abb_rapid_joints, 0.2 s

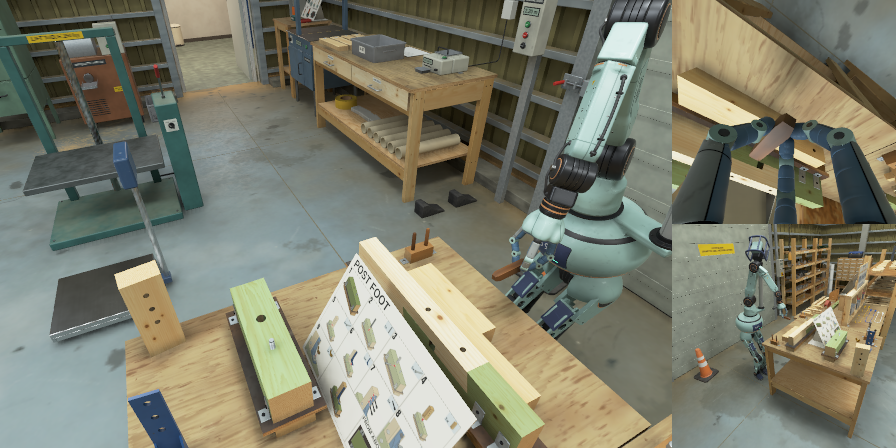R joints -30 6 136 -30 19 -44, 328 169 171, 26 4 -97, -16 99 0, 15, tips 0 -20 147, 10 9 143, -8 9 143. Torso joints 260. Base. Camera 990 741 845, -23 -78 -58, -95 30 -2
MoveAbsJ [-29.6,5.5,135.7,-29.5,19.4,-43.7], vmax, fine, tool0;
g_MoveTo 14.5;
Set_thumb [0.0,-20.2,146.6];
Set_index [9.6,9.4,142.6];
Set_middle [-8.4,8.8,143.2];
Set_torso [260.1];
Set_base [0.0,0.0,0.0];

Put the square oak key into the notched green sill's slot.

MoveAbsJ [-29.6,5.5,135.7,-29.4,19.3,-43.9], vmax, fine, tool0;
g_MoveTo 0.0;
Set_thumb [1.0,2.7,134.6];
Set_index [7.0,-6.8,136.5];
Set_middle [-12.2,-4.4,141.4];
Set_base [1.0,24.7,2.4];
